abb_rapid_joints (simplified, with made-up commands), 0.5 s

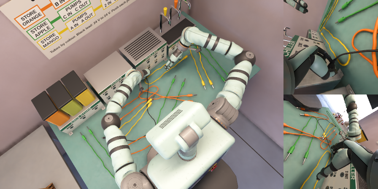R joints 39 84 -21 102 146 -90 -42, 452 -330 147, 12 1 -99, 0 100 1, 81, tips 13 -10 103, 18 89 104, 3 90 105. L joints 92 8 -80 54 101 -45 -21, 556 -185 36, 30 0 -95, 0 100 0, 3, tips 15 -27 91, 16 -47 92, 5 -37 54. Torso joints 212. Base. Camera 54 115 1104, 36 -17 -92, -64 -76 -10
T_ROB_R: MoveAbsJ [39.0,83.5,-21.1,101.6,145.9,-90.4,-41.9], v10, fine, tool0;
T_ROB_R: g_MoveTo 80.6;
T_ROB_R: Set_thumb [12.7,-10.4,103.3];
T_ROB_R: Set_index [17.8,89.1,104.2];
T_ROB_R: Set_middle [3.4,89.7,105.2];
T_ROB_L: MoveAbsJ [92.2,7.6,-80.4,53.9,100.8,-45.3,-21.5], v10, fine, tool0;
T_ROB_L: g_MoveTo 2.5;
T_ROB_L: Set_thumb [14.6,-27.1,90.6];
T_ROB_L: Set_index [15.8,-46.9,91.8];
T_ROB_L: Set_middle [5.4,-37.5,54.1];
Set_torso [211.9];
Set_base [0.0,0.0,0.0];

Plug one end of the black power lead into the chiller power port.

T_ROB_R: MoveAbsJ [39.1,83.4,-21.2,101.5,145.9,-90.4,-41.9], v10, fine, tool0;
T_ROB_R: Set_thumb [12.6,-10.3,103.3];
T_ROB_R: Set_index [17.8,89.0,104.3];
T_ROB_R: Set_middle [3.4,89.6,105.3];
T_ROB_L: MoveAbsJ [92.0,6.5,-79.4,51.2,102.0,-46.0,-23.6], v30, fine, tool0;
T_ROB_L: g_MoveTo 0.0;
T_ROB_L: Set_thumb [16.1,-32.0,88.6];
T_ROB_L: Set_index [16.8,-41.8,88.8];
T_ROB_L: Set_middle [5.4,-37.5,53.8];
Set_base [0.2,0.0,0.0];
